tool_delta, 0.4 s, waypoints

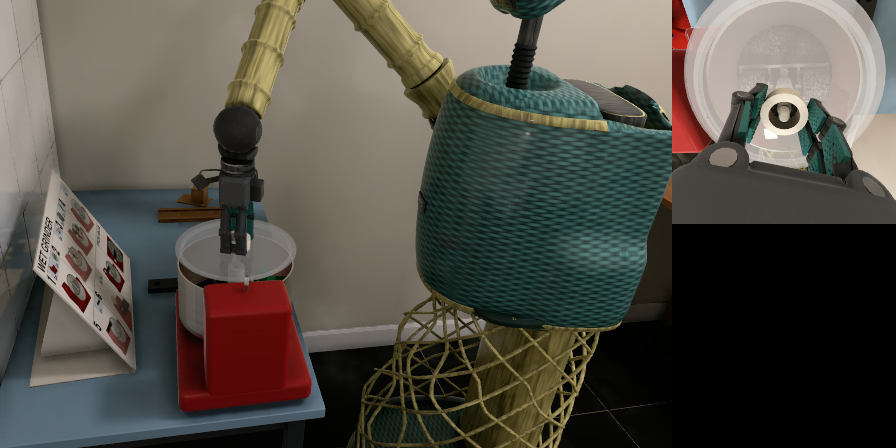R -141 611 1039, 1 100 0, 9 0 100, 52. Base. Camera 861, 5 47 88, 100 -9 0

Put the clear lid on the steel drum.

R500500530500500500490 B500500500
